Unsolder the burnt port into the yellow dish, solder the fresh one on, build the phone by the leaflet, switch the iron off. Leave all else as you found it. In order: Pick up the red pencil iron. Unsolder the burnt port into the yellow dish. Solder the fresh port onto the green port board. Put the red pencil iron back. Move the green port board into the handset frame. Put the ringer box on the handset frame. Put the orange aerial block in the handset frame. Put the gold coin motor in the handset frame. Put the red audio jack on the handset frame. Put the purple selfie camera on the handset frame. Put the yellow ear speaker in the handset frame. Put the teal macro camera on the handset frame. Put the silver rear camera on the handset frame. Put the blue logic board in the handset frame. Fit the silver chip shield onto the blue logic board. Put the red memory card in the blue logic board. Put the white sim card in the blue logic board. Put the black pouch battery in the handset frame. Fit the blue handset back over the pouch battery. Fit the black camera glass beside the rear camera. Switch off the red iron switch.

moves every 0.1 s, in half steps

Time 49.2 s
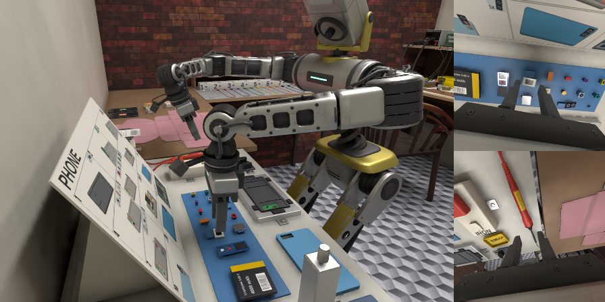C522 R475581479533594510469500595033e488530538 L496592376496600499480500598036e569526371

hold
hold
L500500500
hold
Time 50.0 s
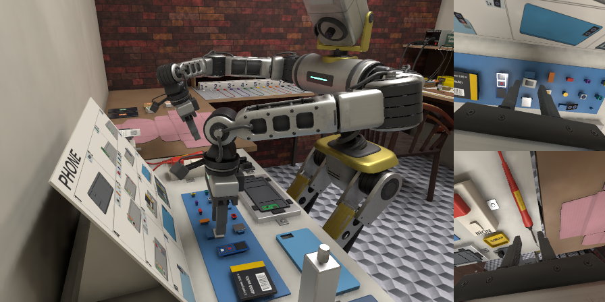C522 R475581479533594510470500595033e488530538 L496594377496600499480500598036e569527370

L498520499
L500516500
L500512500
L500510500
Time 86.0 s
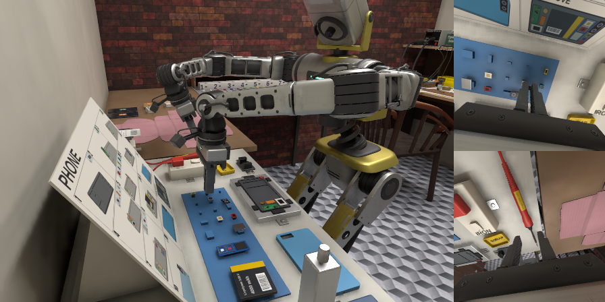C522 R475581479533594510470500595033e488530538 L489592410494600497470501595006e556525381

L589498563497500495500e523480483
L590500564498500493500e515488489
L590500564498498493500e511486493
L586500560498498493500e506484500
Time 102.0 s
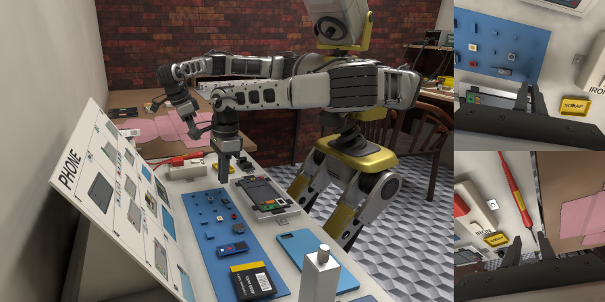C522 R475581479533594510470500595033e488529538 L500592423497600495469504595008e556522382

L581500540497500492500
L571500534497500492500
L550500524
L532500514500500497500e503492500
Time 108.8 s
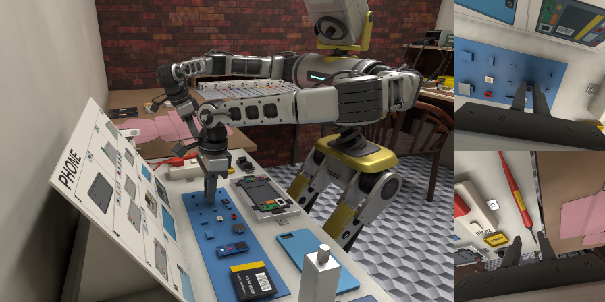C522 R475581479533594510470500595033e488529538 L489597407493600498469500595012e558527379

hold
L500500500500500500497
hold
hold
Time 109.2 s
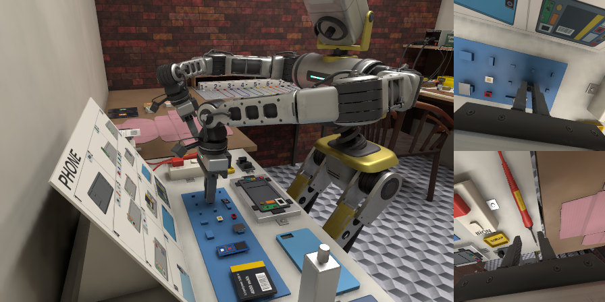C522 R475581479533594510470500595033e488529538 L489597407493600498469500595012e558527379

hold
hold
L500494500
L500488500
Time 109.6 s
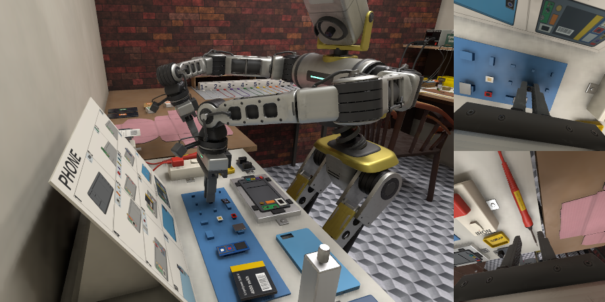C522 R475581479533594510470500595033e488529538 L489596407493600498469500595012e558527379

L503480503
L508480509e503482500
L526484528498500496500
L545492546497500495500
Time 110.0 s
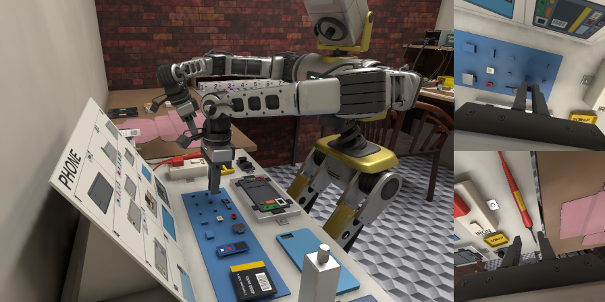C522 R475581479533594510470500595033e488529538 L493592411495600497469501595012e558524379

L560496559495500493500
L565498566497500492500
L563500565497500492500e492486509
L557500557498500493500e491486511
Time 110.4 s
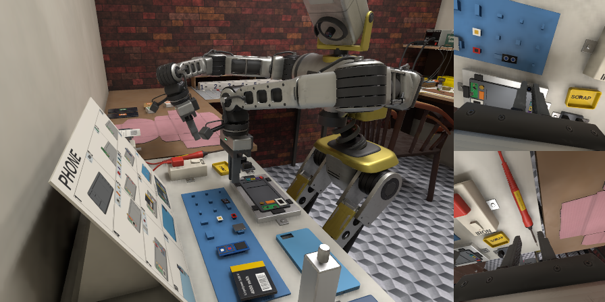C522 R475581479533594510470500595033e488529538 L507592424500600494469506595012e558522379

L542500541498500496500e494492508
L525500524500500497500e495498506
L509500511500500497500
hold
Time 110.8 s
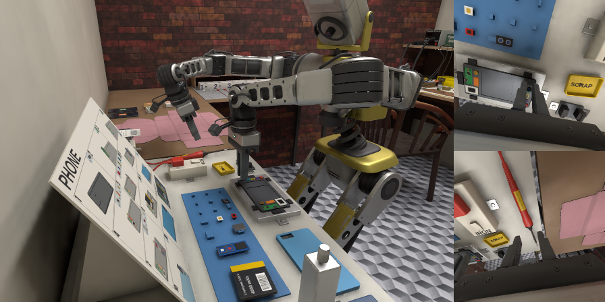C522 R475581479533594510469500595033e488529538 L511592429501600493469507595012e557520381

hold
hold
hold
hold
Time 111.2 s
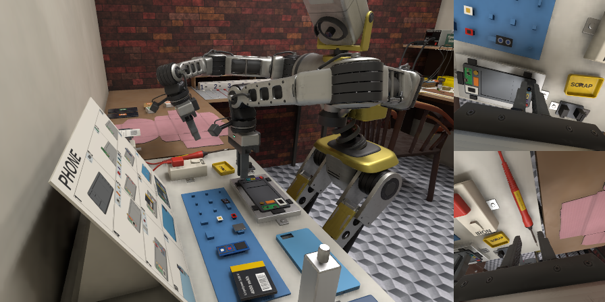C522 R475581479533594510469500595033e488529538 L511592429502600493469507595012e557520381

hold
L502506501
L500512503
L500514503
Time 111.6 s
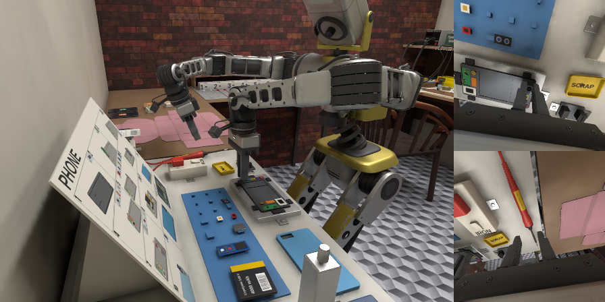C522 R475581479533594510469500595033e488529538 L511594429502600493469507595012e557521381

L500510500
L500508500
L500506500
L497502500
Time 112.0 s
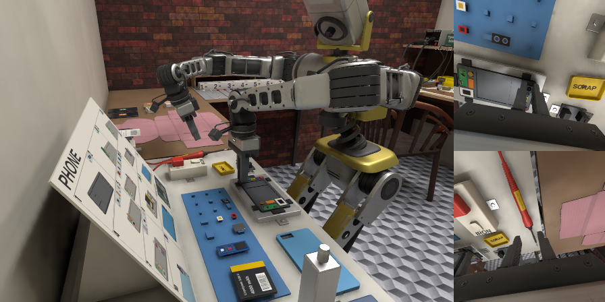C522 R475581479533594510470500595033e488529538 L511595429502600493469507595012e557522381

L497500500
L496502502
L495502503
L497502503
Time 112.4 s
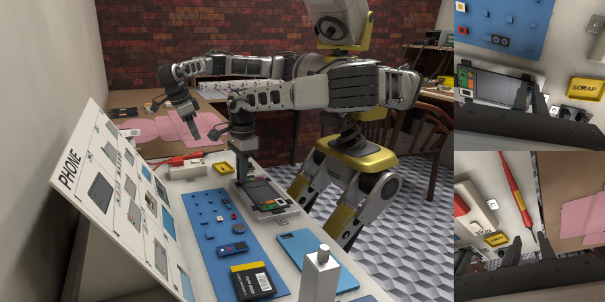C522 R476581479533594510469500595033e488529538 L511595429502600493469508595012e556522381

hold
L499502502
L499502502502500501505
hold
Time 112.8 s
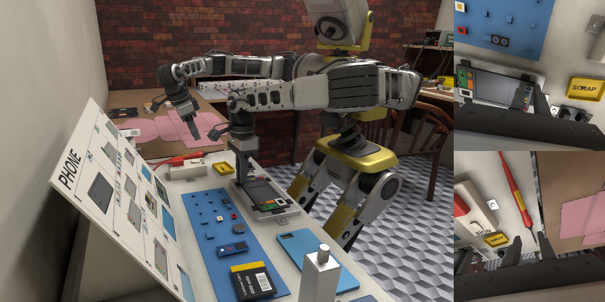C522 R475581479533594510470500595033e488529538 L511595430502600493469507595017e556522381

L499500502
hold
hold
hold
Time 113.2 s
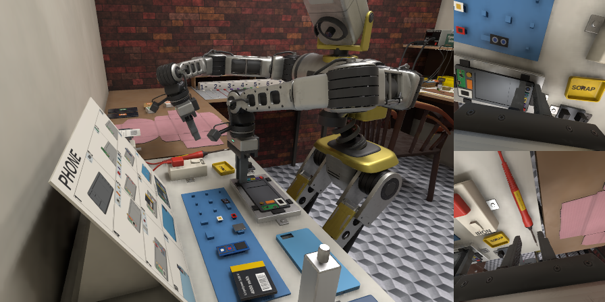C522 R475581479533594510470500595033e488529538 L511595430502600493469507595017e556522381

L500494500
L501488498
L500486494500496500500
L497488485500488500540
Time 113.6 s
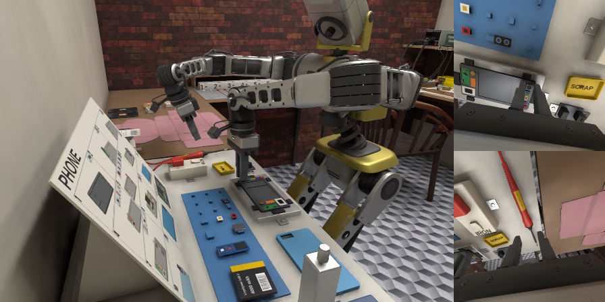C522 R475581479533594510470500595033e488529538 L511593429502600493467507594017e557522381

L496492462501474498540
L495496438503460497540
L494500424504448498514e536500470
L492500417504442498500e539500470
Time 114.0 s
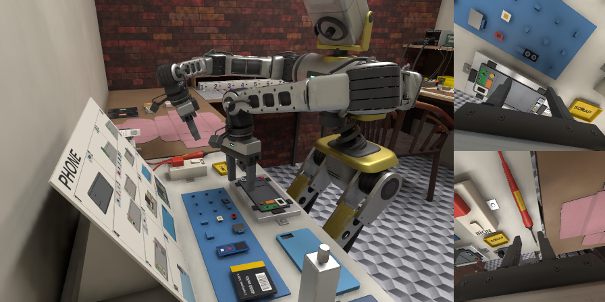C522 R475581479533594510469500595033e488529538 L509592415505600497439505579069e562522376

L490498413504440498500e536504473
L492500411504440498500e534506476
L492498414504442501500e535504477
L492498414504442501500
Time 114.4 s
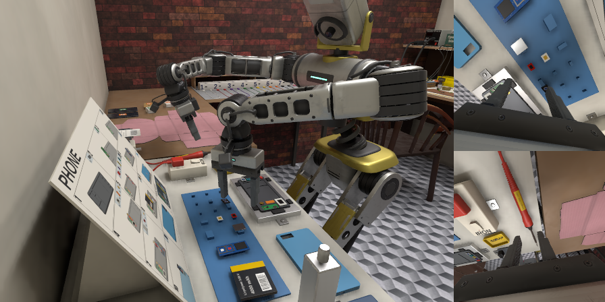C522 R475581479533594510470500595033e488529538 L508592397505600503411503545069e570523371

L489498414504440501500
L489498414504440501500
L489498414504442501500
L489498414503442503500
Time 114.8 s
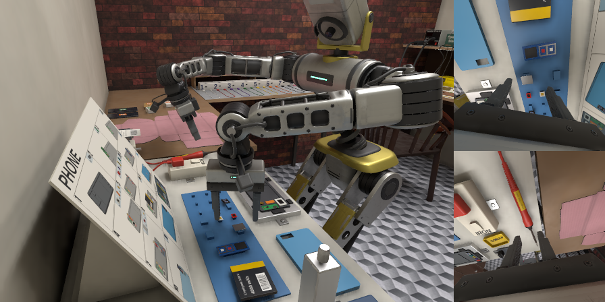C522 R475581479533594510470500595033e488529538 L505592378502600508400502502069e575525368

L491498418503446503500e510504495
L492498430502452504500e505500497
L493498449500466503500e501502498
L495500469500480503500
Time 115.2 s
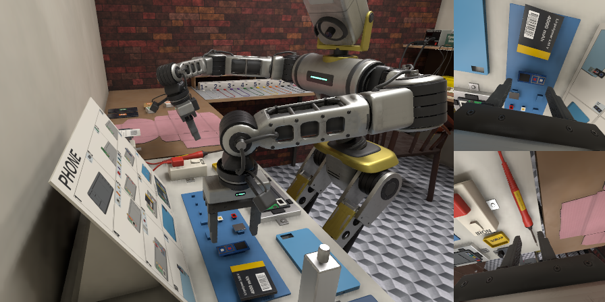C522 R475581479533594510470500595033e488529538 L504591365497599510404500471069e576526367

L496500486502490501500
hold
hold
L502500501
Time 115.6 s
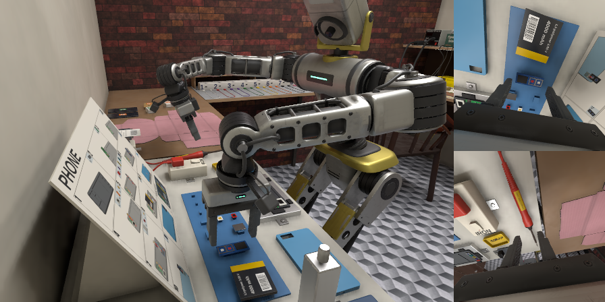C522 R475581479533594510470500595033e488529538 L503591364497599510405500469069e576526367

hold
hold
hold
hold
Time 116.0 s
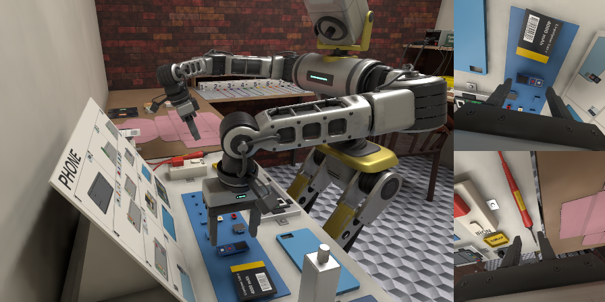C522 R475581479533594510469500595033e488529538 L503591364497599510405500469069e576526367

hold
hold
hold
L500508500
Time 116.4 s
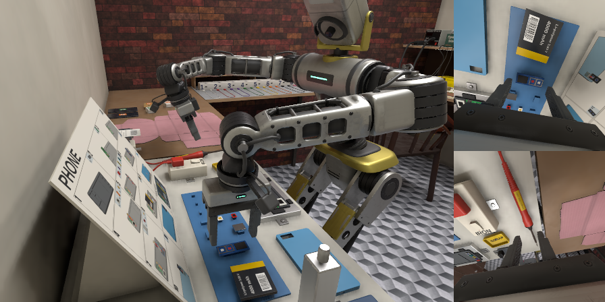C522 R475581479533594510469500595033e488529538 L503591364497599510405500469069e576526367

L500516500498500499500
L499522502
L499520502
L500516500
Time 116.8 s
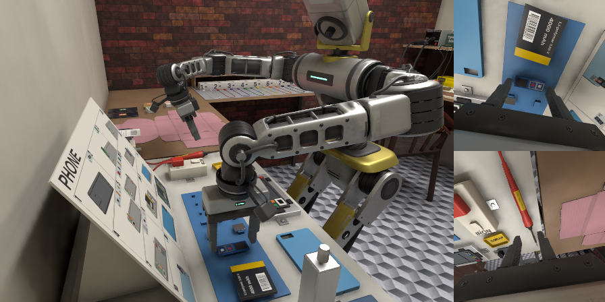C522 R475581479533594510469500595033e488529538 L503595364497599510405500469069e575528367

L500512500
L500510500
L500508500
hold
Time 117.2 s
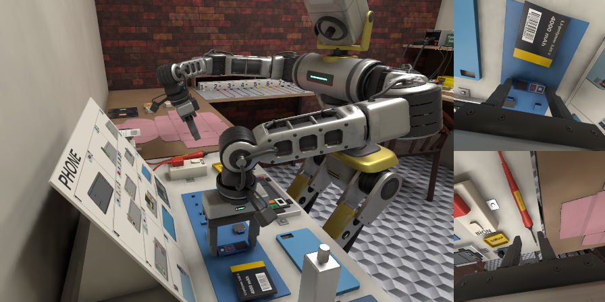C522 R475581479533594510470500595033e488529538 L503598364497599510405500469069e575529367

hold
L500500500500500500497
L500500500500500500496
hold
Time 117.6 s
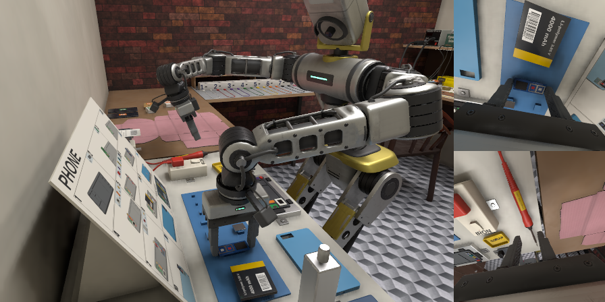C522 R475581479533594510470500595033e488529538 L503598364497599510405500469065e575529367

L500500500500500500497
hold
L500500500500500500497
hold
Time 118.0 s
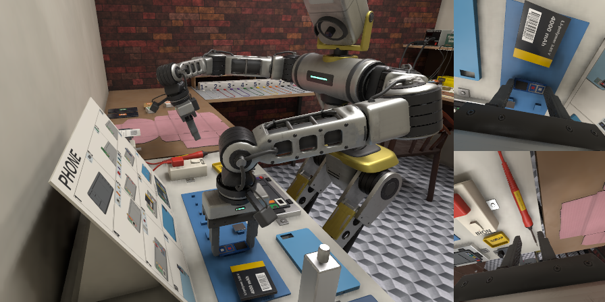C522 R475581479533594510470500595033e488529538 L503598364497599510405500469061e575529367

hold
hold
hold
L500494500
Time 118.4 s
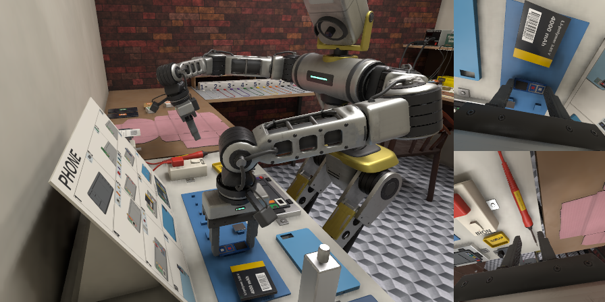C522 R475581479533594510470500595033e488529538 L503598364497599510405500469061e575529367

L500486500
L500480503
L504478511e507484498
L510484538498500499500e514482496
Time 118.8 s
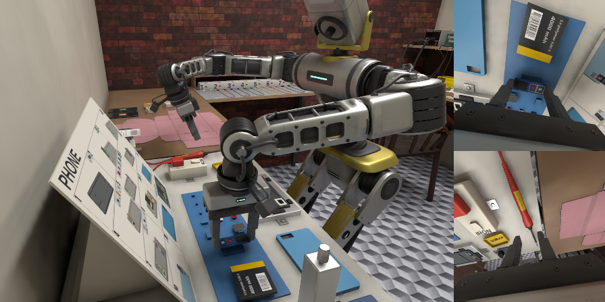C522 R475581479533594510470500595033e488529538 L504593366497600510405500469061e576527367

L516492564496500499500e515484495
L522498585496500499500e514482496
L526498593497500497500
L526498596497500497500
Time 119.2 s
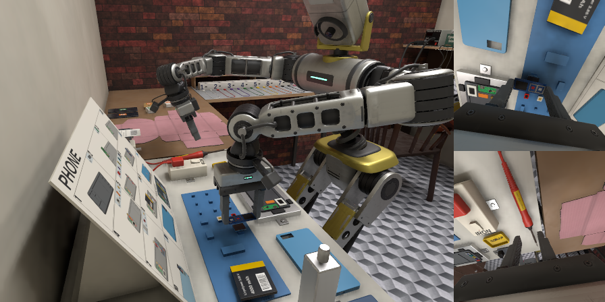C522 R475581479533594510470500595033e488529538 L509593384498600506405500469061e579523366

L525500597497500497500
L525500597497500497500
L526500599497500497500
L526498599497500497500e469486518
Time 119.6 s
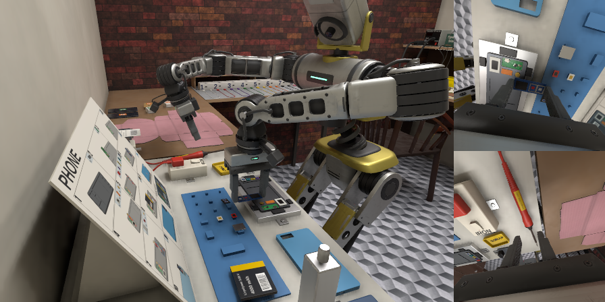C522 R475581479533594510470500595033e488529538 L514593405500600503405501469061e576521368

L526498596497500497500e466482521
L524500586497500497500e462482526
L522500576497500497500e464488524
L514500557
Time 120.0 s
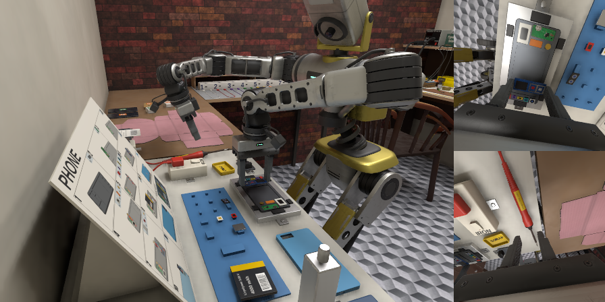C522 R475581479533594510470500595033e488529538 L519592423501600500405501469061e568518373

L508500533
L505500515
L500500506
hold
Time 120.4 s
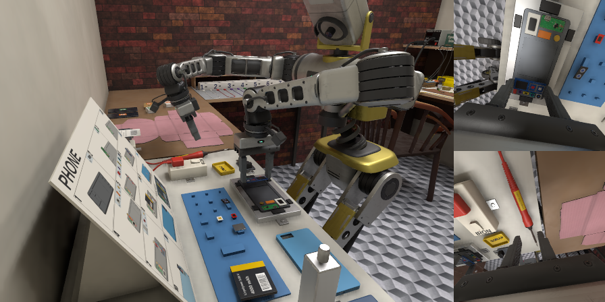C522 R475581479533594510469500595033e488529538 L520592426501600501405501469061e566518374

hold
hold
hold
L500500500498500499500
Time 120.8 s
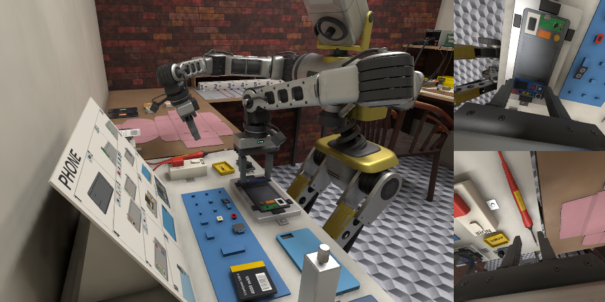C522 R475581479533594510469500595033e488529538 L520592426502600501405502469061e566518374

hold
hold
hold
L501506498
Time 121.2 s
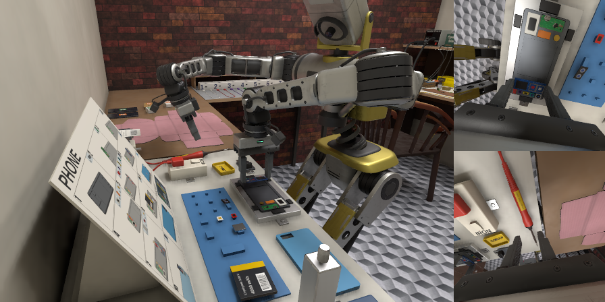C522 R475581479533594510470500595033e488529538 L520593426502600500405502469061e565518375

L501512498
L500514500
L500510500
L500508500
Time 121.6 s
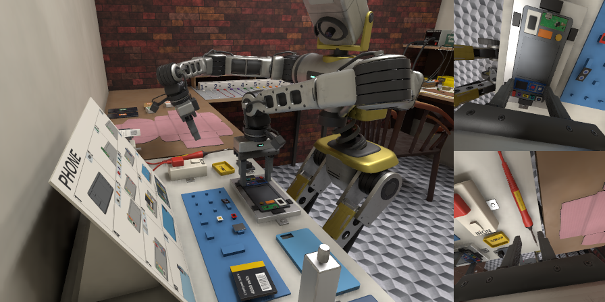C522 R475581479533594510470500595033e488529538 L520595426502600500405502469061e565519375

hold
L497504500
hold
L496504502
